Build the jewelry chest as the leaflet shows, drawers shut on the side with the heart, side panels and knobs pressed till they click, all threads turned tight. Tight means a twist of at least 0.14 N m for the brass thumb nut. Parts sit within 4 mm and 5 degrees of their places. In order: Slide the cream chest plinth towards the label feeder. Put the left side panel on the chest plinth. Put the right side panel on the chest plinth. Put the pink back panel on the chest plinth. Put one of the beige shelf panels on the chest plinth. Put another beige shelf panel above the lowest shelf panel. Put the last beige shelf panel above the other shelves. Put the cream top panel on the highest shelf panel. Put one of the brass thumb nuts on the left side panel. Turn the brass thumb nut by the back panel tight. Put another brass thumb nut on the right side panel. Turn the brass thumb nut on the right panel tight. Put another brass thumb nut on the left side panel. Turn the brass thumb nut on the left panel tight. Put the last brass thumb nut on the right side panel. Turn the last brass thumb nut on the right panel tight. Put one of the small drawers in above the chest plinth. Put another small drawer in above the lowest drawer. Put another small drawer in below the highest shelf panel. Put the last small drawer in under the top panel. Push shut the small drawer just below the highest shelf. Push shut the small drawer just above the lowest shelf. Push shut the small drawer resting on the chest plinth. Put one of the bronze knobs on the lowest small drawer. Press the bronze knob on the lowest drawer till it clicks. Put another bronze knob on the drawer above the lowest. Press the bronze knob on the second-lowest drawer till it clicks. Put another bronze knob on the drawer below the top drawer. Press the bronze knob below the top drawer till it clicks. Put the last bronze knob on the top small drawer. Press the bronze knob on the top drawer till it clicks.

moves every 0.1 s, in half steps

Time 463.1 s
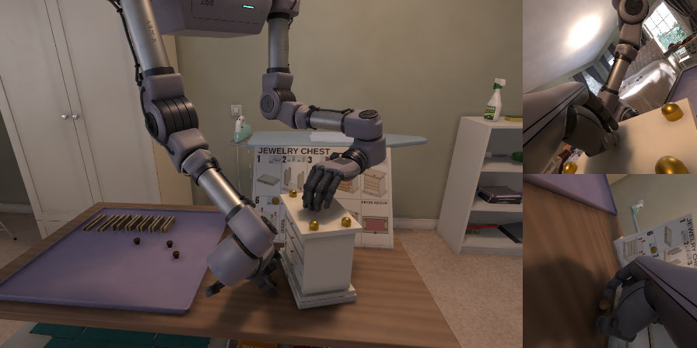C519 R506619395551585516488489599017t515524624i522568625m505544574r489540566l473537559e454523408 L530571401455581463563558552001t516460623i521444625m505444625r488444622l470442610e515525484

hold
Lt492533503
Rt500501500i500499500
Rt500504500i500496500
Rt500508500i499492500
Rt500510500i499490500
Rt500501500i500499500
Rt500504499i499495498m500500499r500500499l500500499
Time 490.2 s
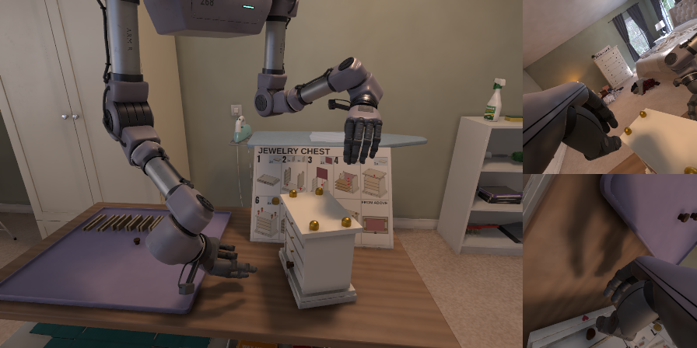C519 R491609391589541521456563564030t515524624i523570625m505569625r489540566l473538559e425525423 L554546413483592464521539590012t515467625i522440625m505439625r488439622l469438610e511525504

R458490473488494536500 L560474527514466497500
R457492471486494537500 L560476527513464495500
R457492471486494537500 L560478527512464496500
R456492469488494536500 L562478526512464496500
R457492471488492536500 L562480526513466495500
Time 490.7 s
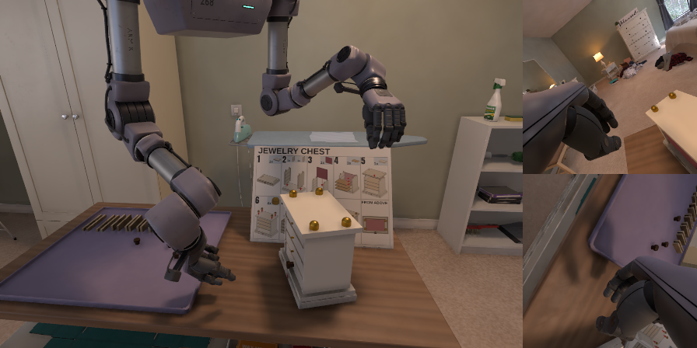C519 R479607384570569519434552554030t515524624i523570625m505569625r489540566l473538559e425525425 L571540420496596471491528596012t515467625i522440625m505439625r488439622l469438610e516525508

R459492470486492537500 L562480526514466497500
R457494471486494537500 L560482527514464497500
R457496471488494536500 L563480528514464497500
R455496472488492536500 L561482524513466495500
R455496472486492537500 L563484525513464495500
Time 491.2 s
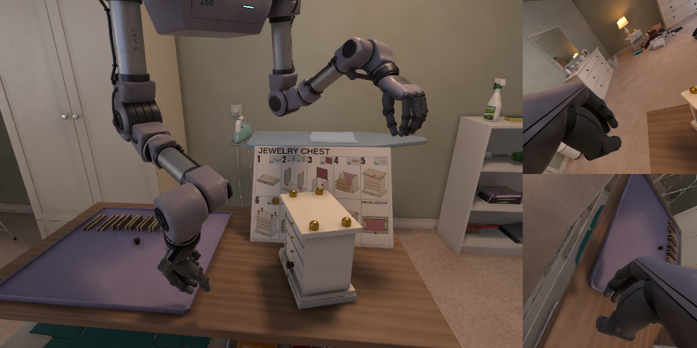C519 R466606376542590513417533544030t515524624i523570625m505569625r489540566l473538559e430525425 L588534428506598483462518591012t515467625i522440625m505439625r488439622l469438610e523525507

R455498474486492537500 L559486525514464497500
R451500476487492539500 L559486525514464497500
R452502478489492538500 L553486522514468497500
R451506481488494536500 L533492514510480497500
R453508484487494534500
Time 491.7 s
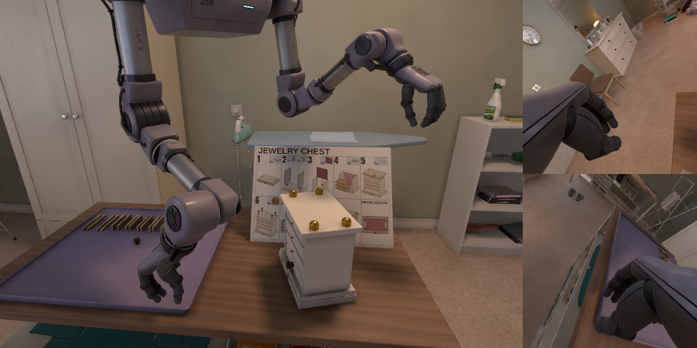C519 R451607369510599503407508536030t515524624i523570625m505569625r489540566l473538559e435526424 L602531434511599496438510578012t515467625i522440625m505439625r488439622l469438610e530525502

R471506493492496523500
R489504497
hold
hold
hold
hold
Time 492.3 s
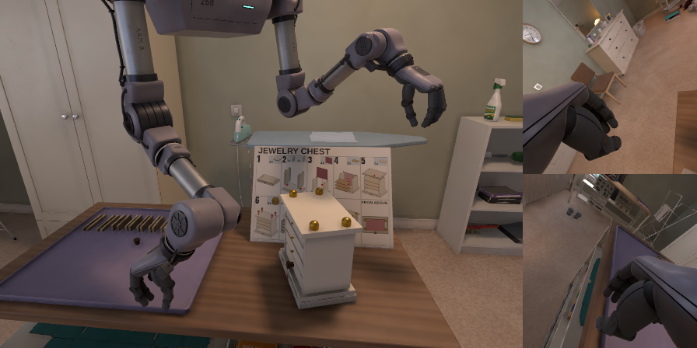C519 R447607368500600500406500534030t515524624i523570625m505569625r489540566l473538559e436526423 L602531434511599497438510578012t515467625i522440625m505439625r488439622l469438610e529525501

B498503497
B492512488
L501500502 B485524476
B479536463
B475545454
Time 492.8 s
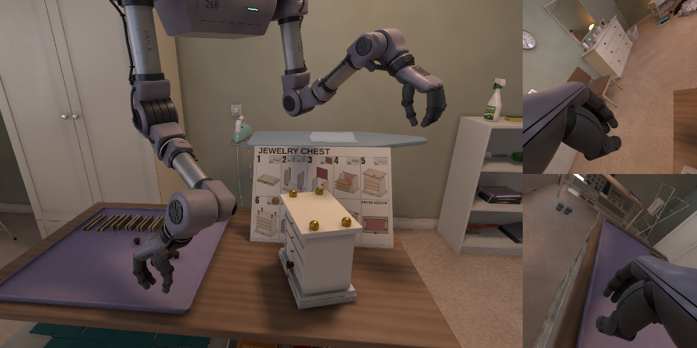C519 R443607383500600500409500542030t515524624i523570625m505569625r489540566l473538559e436526436 L602531436511599496444510582012t515467625i522440625m505439625r488439622l469438610e534525507

R501500502 B471552449
B470553448
B471552448
B475545454
B480536464
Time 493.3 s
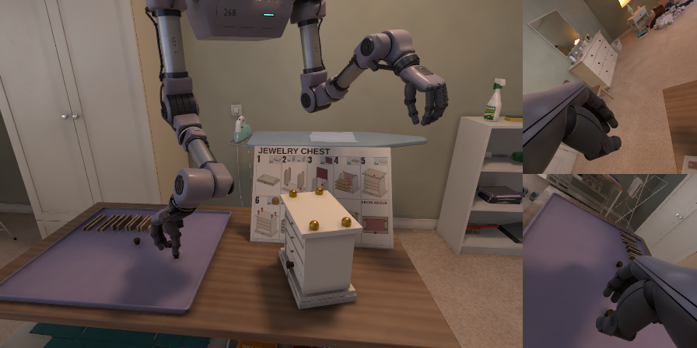C519 R440608417500600500418500557030t515524624i523570625m505569625r489540566l473538559e442526471 L606531441510599494460509591012t515467625i522440625m505439625r488439622l469438610e552525523

B486525475
B493512488
hold
hold
hold
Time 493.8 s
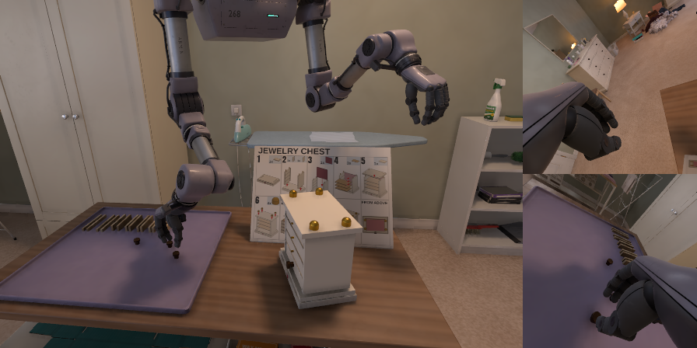C519 R439607423500600500420500560030t515524624i523570625m505569625r489540566l473538559e445526480 L606531441510599494463510592012t515467625i522440625m505439625r488439622l469438610e557525527

hold
hold
R506514499
R512530501
R510534502
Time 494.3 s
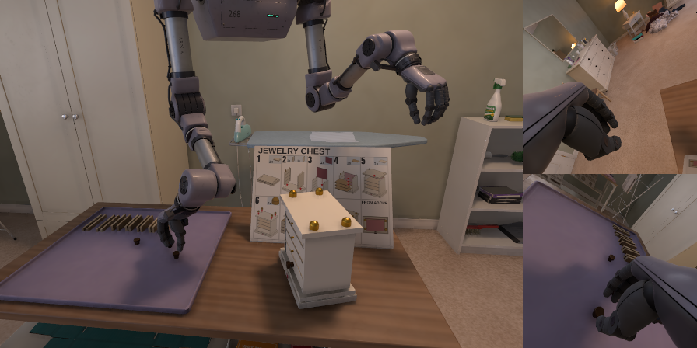C519 R441611423500600500420500560030t515524624i523570625m505569625r489540566l473538559e446526478 L606531441510599494463510592012t515467625i522440625m505439625r488439622l469438610e557525527

R503530501
R500524500
R500518500
R500508500
hold
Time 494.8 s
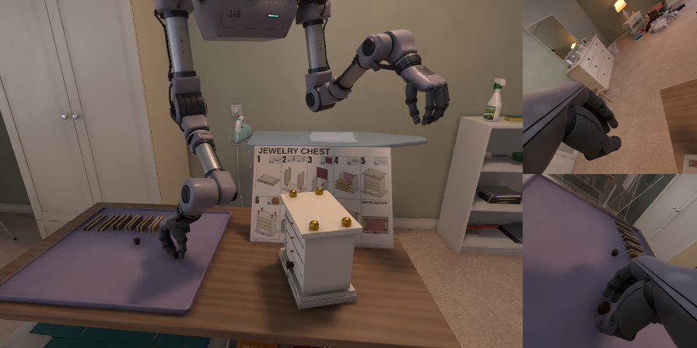C519 R441616423500600500420500560030t515524624i523570625m505569625r489540566l473538559e448526475 L606531441510599494463510592012t515467625i522440625m505439625r488439622l469438610e557525527

hold
hold
hold
R499500498
R501502497
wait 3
Rt500502500i500499500m500498500
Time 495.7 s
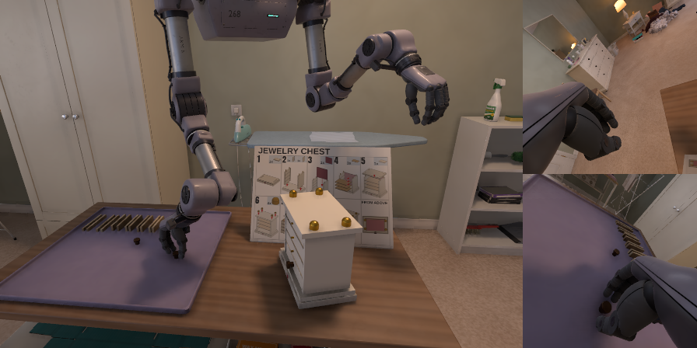C519 R441616423500600500420500560030t515524624i523570625m505569625r489540566l473538559e448526475 L606531441510599494463510592012t515467625i522440625m505439625r488439622l469438610e557525527

Rt500505500i500495500m500495500
Rm500495500
Rt500505500i500495500m500495500
Rt500504500i500495500m500495500
Rt500504500i500495500m500495500
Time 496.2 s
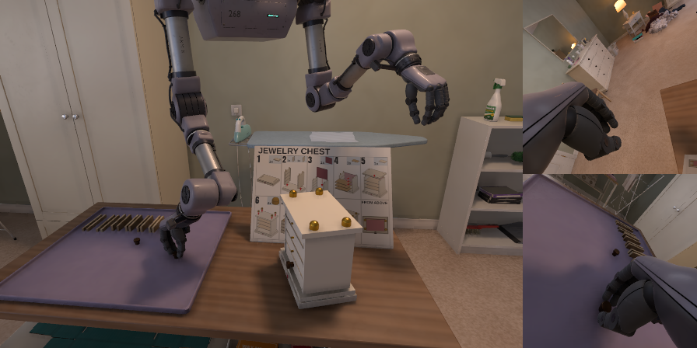C519 R441616423500600500420500560016t515531624i522562625m505562626r489540566l473538559e448526475 L606531441510599494463510592012t515467625i522440625m505439625r488439622l469438610e557525527

Rt500504500i500495500m500494500
Rt500504500i500495500m500494500
Rt500501499i500499499m500499499
Rt501506498i500498499m500498498r500500499
Rt501511496i500496498m500496497r500500497l500500498
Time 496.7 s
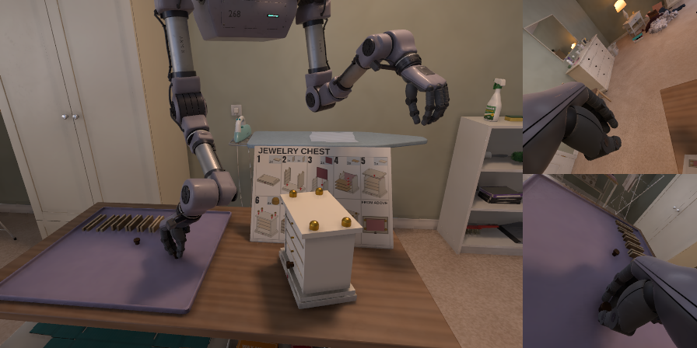C519 R441616423500600500420500560012t515533624i522560625m505559625r489540565l473538559e448526475 L606531441510599494463510592012t515467625i522440625m505439625r488439622l469438610e557525527

Rt501512497i500495499m500495498
Ri500494498r500500497l500500497
Rr500500497
Rl500500498
Rr500500497l500500498
hold
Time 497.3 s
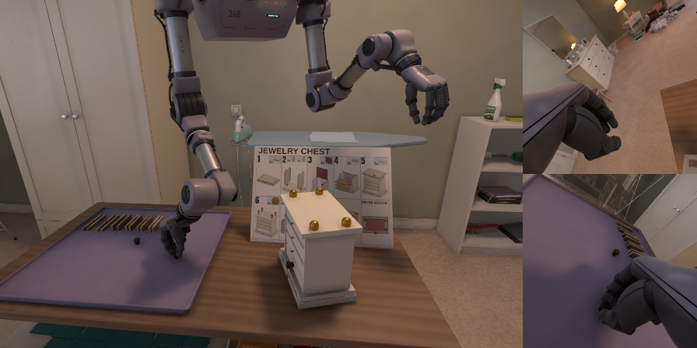C519 R441616423500600500420500560010t515534624i522560625m505558625r489540560l473538555e448526475 L606531441510599494463510592012t515467625i522440625m505439625r488439622l469438610e557525527

R500496500r500501497l500501498 L496500497500502500500t500498500i500501500m500501500r500503500l501503500
R500480500498498496500 L479504491496514502500t500496500i500504500m500504500r500505500l501504500
R499462498498496492500r500501498l500501498 L460508481492528506500t500496500
R503454496497492481500 L448512476490534507500t500498499i500501499m500499500
R510454490495490473500 L445512473490536507500t501493498i500503499m500501500
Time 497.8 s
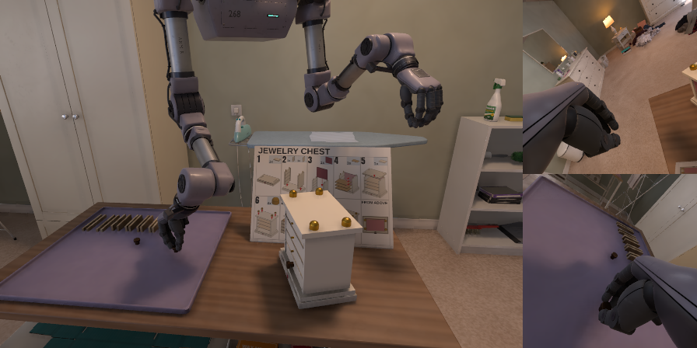C519 R442610423507600498418507557010t515534624i522560625m505558625r488541557l473539552e444526480 L599532438505599488478513597005t515463624i521443625m505442625r488444622l470442610e555525527

R521462484492488468500r500502499l500501499 L442512472490536507500t500499500i500499500m500499500
R533468480491486466500 L444512471489536508500t500497499i500502500m500502500
R538476477493486465500 L444514471489534508500t500494498i500503499m500502499
R541482476493486465500 L444514471490536507500t501491497i500505499m500503499
R539488475492486468500 L444514471490536507500
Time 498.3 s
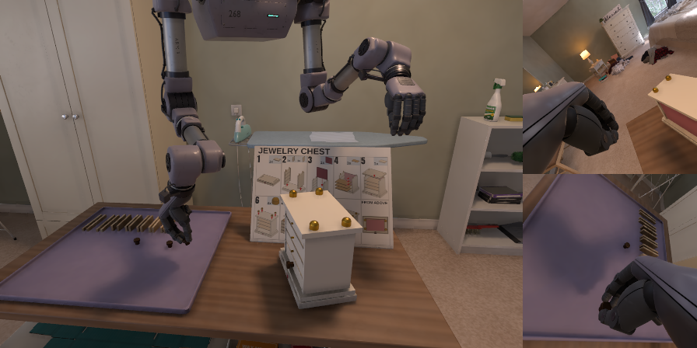C519 R451602417536593494418535546010t515534624i522560625m505558625r488543556l472540551e438525485 L584536430494598480509521597000t515456622i521446624m505444624r488444622l470442610e551526525

R543492475491486466500 L445514470490536507500t501499499i500502499m500501500
R545494474493486465500 L444516471490534507500t500507502i500499500m500499501
R545496474493486465500 L444516471491534509500m500499501
R547498473493486465500 L444518471490536510500
R548502474493488465500 L446518472490536507500i500499501
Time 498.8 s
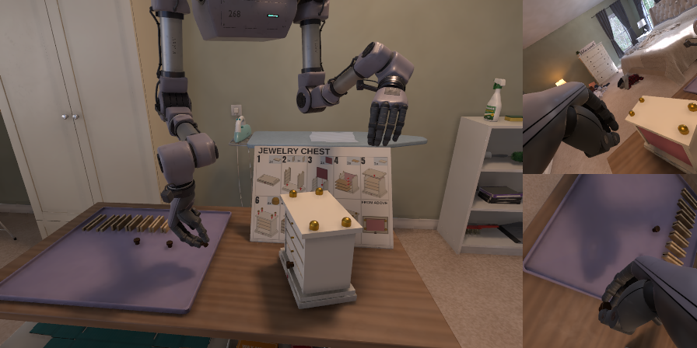C519 R464600410563577494428561532010t515534624i522560625m505558625r488543556l472540551e434525482 L568540422480595476538531587002t515462624i521445625m505444625r488444622l470442610e548525518

R546504475491488466500 L446518472490534507500
R546504475491486466500 L444518469490536507500
R549506478493486465500 L445520470490536507500
R550506475493486465500 L445522470490536507500
R549508478492488468500 L446524472490534507500
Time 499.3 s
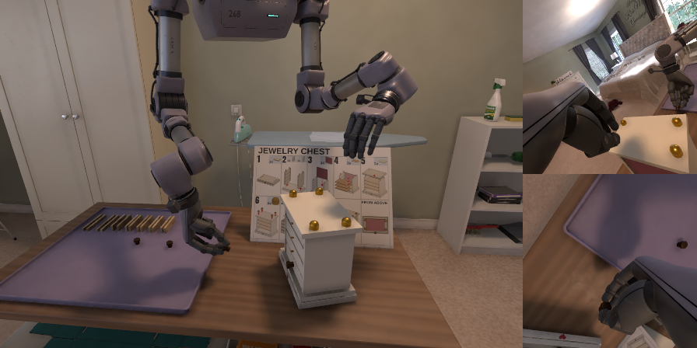C519 R478600404584554499447583520010t515534624i522560625m505558625r488543556l472540551e433525476 L553545415466591476561541568003t515462624i521444626m505444625r488444622l470442610e545524508

R548508479492488468500 L448524471490534507500
R550508482493486465500 L451526472490534507500
R551508482493486465500 L448528471490536507500
R552508483492486468500 L449530473490534507500
R551510486492488468500 L454532473490534507500
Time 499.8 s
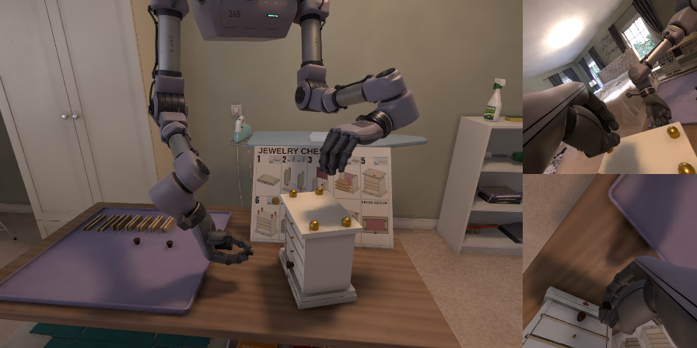C519 R492601399596526507473596508010t515534624i522560625m505558625r488543556l472540551e436525467 L539553407453586481576550542003t515462624i521444626m505444625r488444622l470442610e544520494

R553510489494488467500 L457540475492534506500
R553508492492486468500 L463544477492534506500
R551506498493488474500 L474548485492530506500
R545504503495492482500 L488548491493522504500
R530502505499496489500 L497546499496512502500
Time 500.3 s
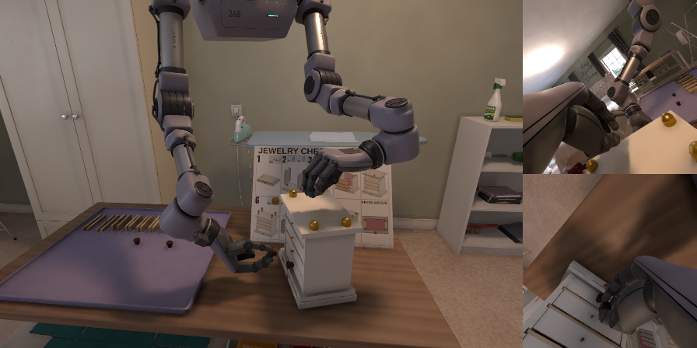C519 R506602398599502516498600500010t515534624i522560625m505558625r488543556l472540551e444523454 L530564402444582490581557515003t515462624i521444626m505444625r488444622l470442610e549512477

L498536501
L498526501
L500520500
L502514499
L500512500
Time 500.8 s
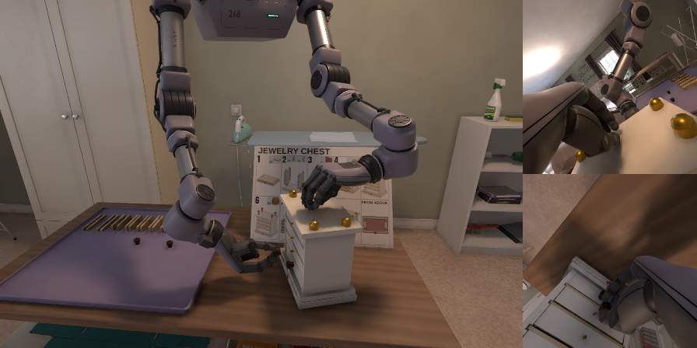C519 R507602398599500517500600500010t515534624i522560625m505558625r488543556l472540551e444523453 L530571403443582490580558514002t516461624i521444626m505444625r488444622l470442610e553508473

L498512501t499502501
Rt500510497l500501499 L498512501
L496510502t498506502
Lt498509503
Lt498511503
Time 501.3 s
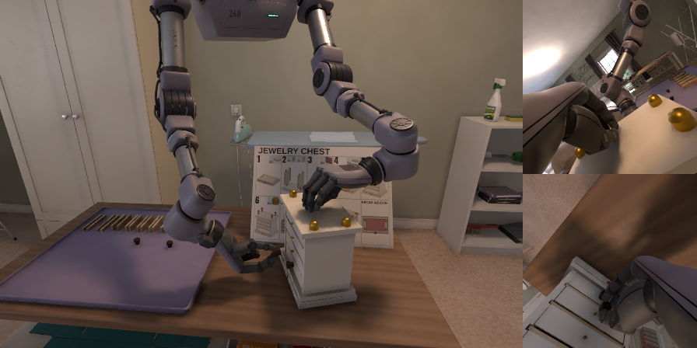C519 R507602398599500517500600500010t515534624i522560625m505559625r488543556l472541550e445523453 L530572402443582490581558514000t516456622i521443626m505444625r488444622l470442610e554507472

R498500501 Lt498512504
Lt497514504
Lt497515504
Lt497516504
R496502502 Lt496517504
Lt496519504
Lt496520504
Lt495521504
Lt495522504
R508500502 Lt495523504
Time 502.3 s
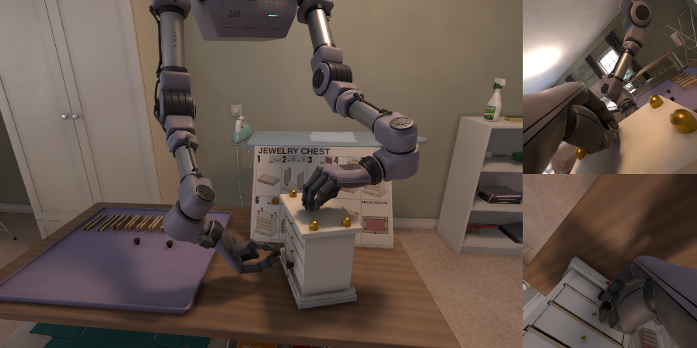C519 R507602399599500517500600500010t515534624i522560625m505559625r488543556l472541550e444523453 L530572402443582490580558514000t516457623i521444626m505444625r488444622l470442610e553507472

R522500504 Lt495524504
R530500505500498500500 L497512504t494524503
R524500503 Lt494525503
R515500503 Lt494526504
R509502504 Lt493527504
